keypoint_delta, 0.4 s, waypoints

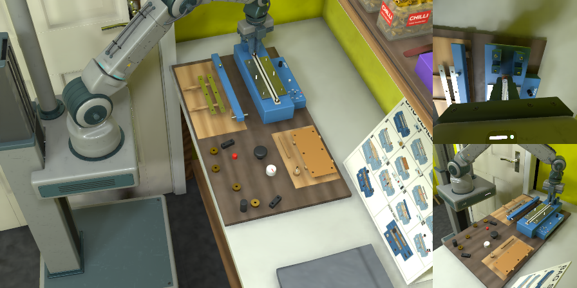R 122 1277 1512, 0 100 0, 90 0 44, 11. Camera 1383, 0 76 65, 100 0 0

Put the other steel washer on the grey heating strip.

R500505501508500507491500491
